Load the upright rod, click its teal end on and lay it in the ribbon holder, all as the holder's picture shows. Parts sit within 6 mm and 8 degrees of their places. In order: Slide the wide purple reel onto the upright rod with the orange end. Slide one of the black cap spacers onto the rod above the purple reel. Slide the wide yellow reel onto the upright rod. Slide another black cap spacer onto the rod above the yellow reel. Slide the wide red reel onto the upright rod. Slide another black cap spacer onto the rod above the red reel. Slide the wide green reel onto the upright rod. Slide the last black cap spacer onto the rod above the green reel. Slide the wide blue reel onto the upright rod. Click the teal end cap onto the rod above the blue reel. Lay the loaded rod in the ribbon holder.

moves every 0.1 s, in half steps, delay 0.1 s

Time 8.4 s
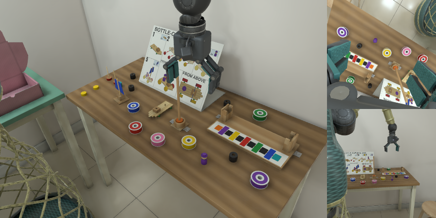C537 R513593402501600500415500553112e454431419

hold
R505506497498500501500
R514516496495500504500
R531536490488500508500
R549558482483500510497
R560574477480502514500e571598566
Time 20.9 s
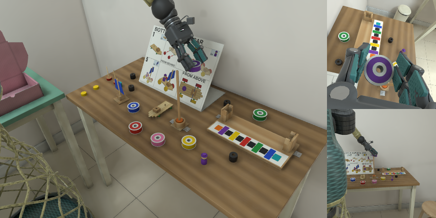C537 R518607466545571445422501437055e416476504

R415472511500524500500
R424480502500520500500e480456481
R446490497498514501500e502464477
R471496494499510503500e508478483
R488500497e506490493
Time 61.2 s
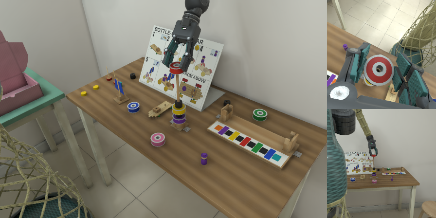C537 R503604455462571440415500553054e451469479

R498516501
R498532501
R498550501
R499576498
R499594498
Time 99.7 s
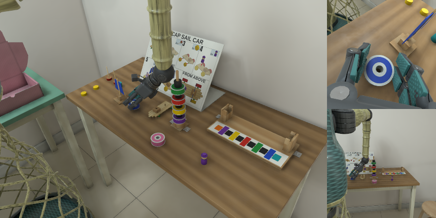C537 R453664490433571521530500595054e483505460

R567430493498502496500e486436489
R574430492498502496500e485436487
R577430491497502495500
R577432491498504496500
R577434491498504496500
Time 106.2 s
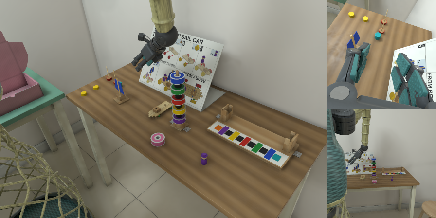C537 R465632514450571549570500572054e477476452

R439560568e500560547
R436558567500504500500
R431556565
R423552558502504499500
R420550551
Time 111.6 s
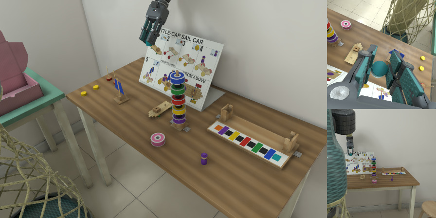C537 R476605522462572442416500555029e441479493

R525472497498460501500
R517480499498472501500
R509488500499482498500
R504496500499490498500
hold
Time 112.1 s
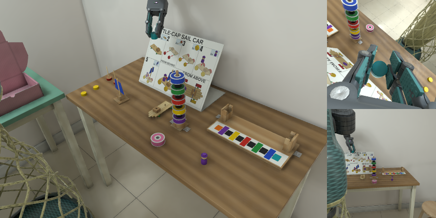C537 R482598521482571432403500525029e435475494

hold
B500500499
B500500490
B500500474
R502498495501502502500 B500500458
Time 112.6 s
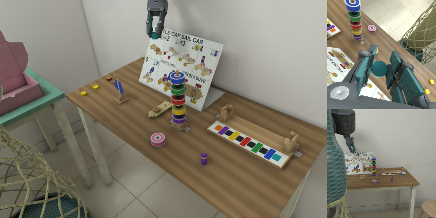C537 R484598519483571431403501525029e436475493

B500500446
B500500439
R499500498 B500500438
B500500444
B500500455
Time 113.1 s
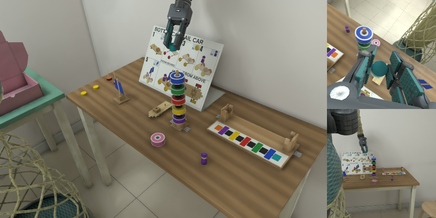C537 R503598483468571437411500545029e451475467

B500500470
R498500505 B500500487
R497498508
hold
hold
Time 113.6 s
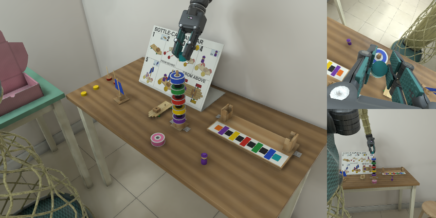C537 R509598465462571440415500553029e456475454

hold
hold
hold
hold
R498500501
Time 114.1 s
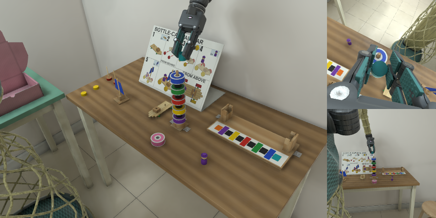C537 R509598465462571440415500553029e456475454

hold
R499500498
R492498488
R486498474
R480506463
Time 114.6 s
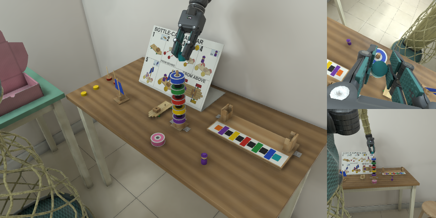C537 R508598464462571440415500553029e456475454

R478514457
R481520465
R487520477
R492514488
R496508495
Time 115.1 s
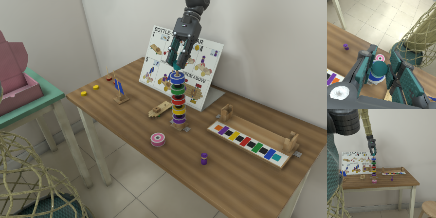C537 R504602455462571440415500553029e456472452

R499506498
R500510500
R500514500
R498514501
hold
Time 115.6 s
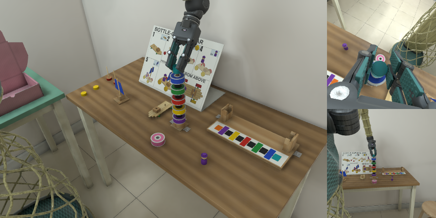C537 R503605454462571440415500553029e457473452

hold
hold
R500500500
hold
hold
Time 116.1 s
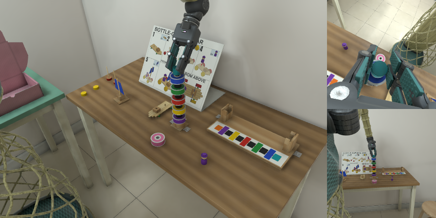C537 R503606454462571440415500553029e457474453

R500500500
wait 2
R500504500
R500510500
R500514500
R498520501
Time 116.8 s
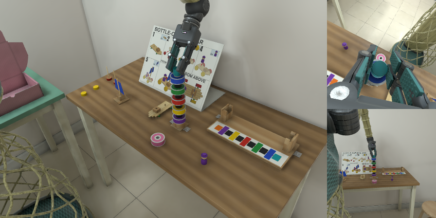C537 R503607454462571440415500553029e457475453

R497528499
R498534496
R498534496
R498532496
R497522495
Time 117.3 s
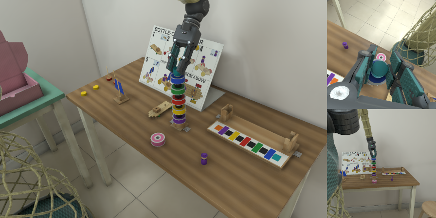C537 R504608455463571440415500553029e458476453

R497512495
R497504495
R496496497
R496492497
R497490499
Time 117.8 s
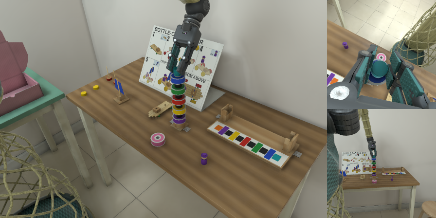C537 R504607455463571440415500553029e457475453

hold
hold
hold
R498504501
R498506501
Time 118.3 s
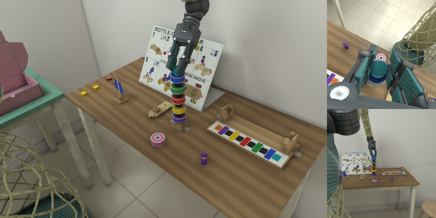C537 R503606455463571440415500553029e457474452

R498506501
R499504498498500501540
R499502498498500501540
R498500501499500503540
R498500501501500502526
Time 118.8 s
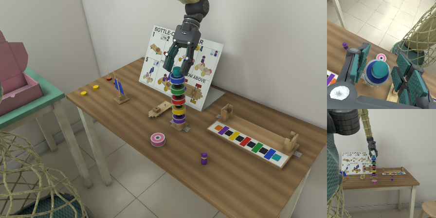C537 R503608454463571440415500553068e457475453

R500502500500500500500
R500500500
R500500500
R500508500496496502500
R498518501493492503500
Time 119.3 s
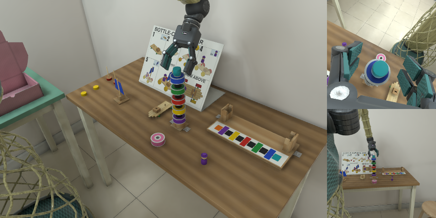C537 R504608454462570439415500553081e457475453

R499532503490484507500
R502544504485478509500
R501556502480474509500
R499560503479472507500
R499560503480470505500
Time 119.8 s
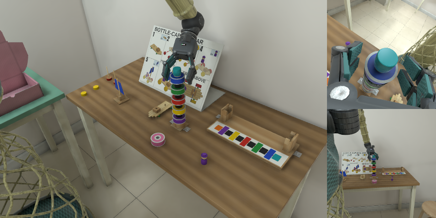C537 R504620455470558424407499536081e457489462

R498560501480470505500
R497562499482468504500
R499566498481468502500
R499564498483468501500
R497562499487468500500
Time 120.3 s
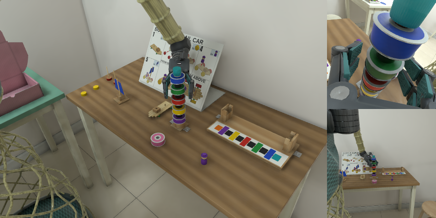C537 R504637455493541409400499508081e451511475

R497554499490472498500e482548519
R498544496493478499500e501534502
R500530496496484500500e504520498
R501518497497490499500e495514504
R498508501500496500500
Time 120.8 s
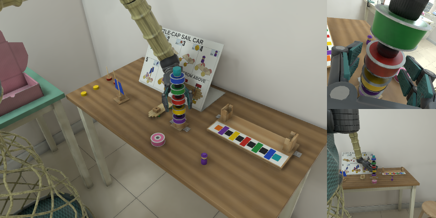C537 R504649455511534407401499488081e448524480

hold
hold
R501500497500500500468
hold
hold
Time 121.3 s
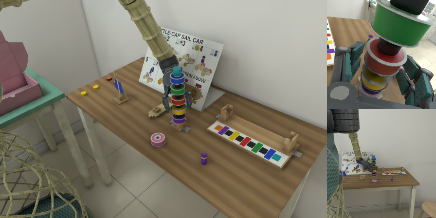C537 R504650454513534407401499486065e447525480

hold
R498500501
R498500501500500500494
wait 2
R500486500500500500490
R500468500503500501500
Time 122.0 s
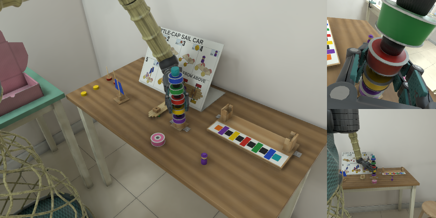C537 R504649455513534407401500486054e447525480

R504442500510498502500
R513424499519494502500
R537420498532488507500
R559432494543484511500
R582448491548484513500
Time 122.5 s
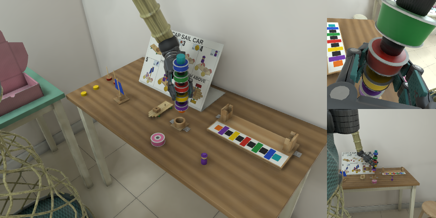C537 R510632454518551416402499478053e446503477

R592462490548484513500
R599476489546482514500e576428379
R600492487545480516500e582454369
R601510484547480520500e577480380
R596526484547480520500e571504392
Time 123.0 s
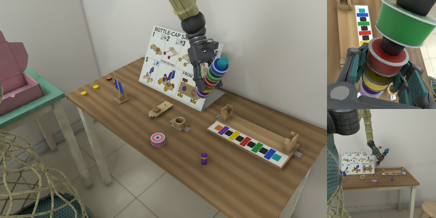C537 R535625451520584450408499461053e464479447

R591536486545480521500e572524389
R584540485544480524500e578544378
R576544482542480524500e577562372
R568550480543480526500e572584374
R561556480542482529500e562606383
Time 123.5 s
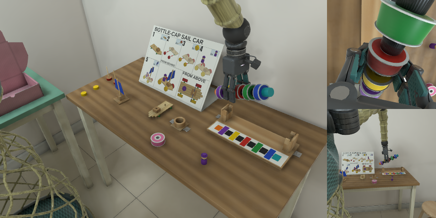C537 R559636446504599491418498443053e484488415

R554558484540482530500e554628393
R545556483535482528500
R536550483529486524500
R525536486521490517500
R512522492513494509500
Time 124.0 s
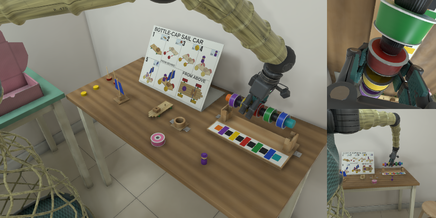C537 R572650442478595520428499430053e496521391

R501508497
hold
hold
hold
R500500500
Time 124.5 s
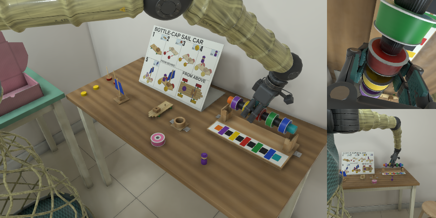C537 R573652441476594524429500429053e497529388

hold
hold
hold
R496510502500500500504
R495522504
R495530504
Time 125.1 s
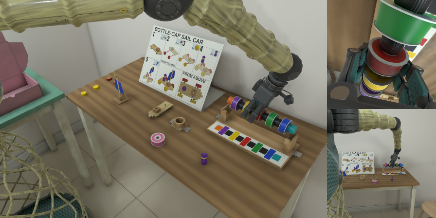C537 R573653441475594524429500429053e497530389

R497530504
R496528502
R498524501
R498520501
R498514501500500500520
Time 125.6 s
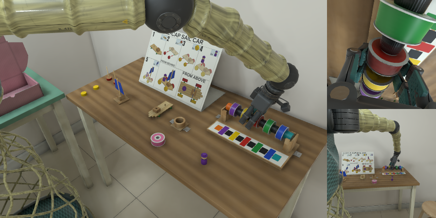C537 R572662441475594524430499429054e497537391

R499506503
R498502501
hold
hold
hold
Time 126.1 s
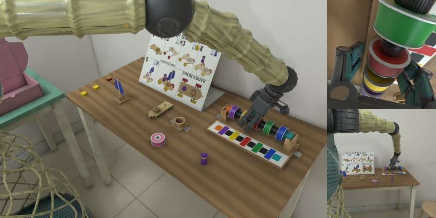C537 R572664442475594524430499429074e496539392

hold
hold
hold
R498496501
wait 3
R499484498
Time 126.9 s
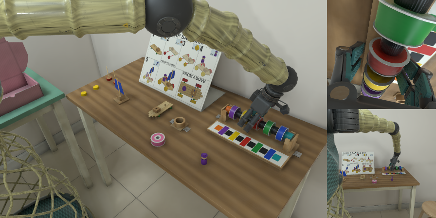C537 R572664441475594524429499429074e496539391

R503466496500500500505
R508436494
R511412490499500498521
R510398489
R512396488500500500511
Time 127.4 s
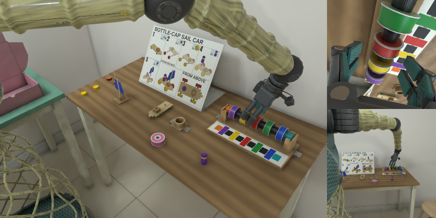C537 R574651440476594524429500429090e497528388

R510404489
R509420491
R506444495
R505466496
R502484499
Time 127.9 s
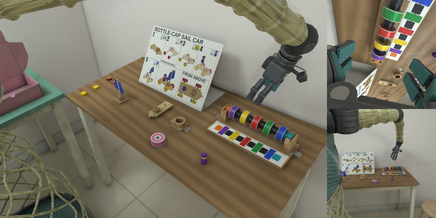C537 R577628437476594524429500429100e496512382

hold
hold
R498498501
hold
hold
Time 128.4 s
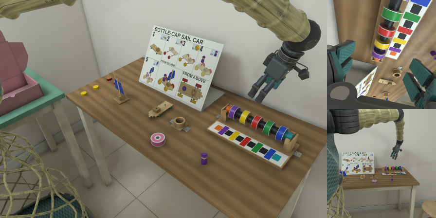C537 R577626437476594524429500429100e496511382

hold
hold
hold
hold
hold
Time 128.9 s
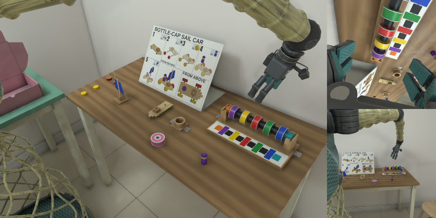C537 R577626437476594524429500429100e496511382

done
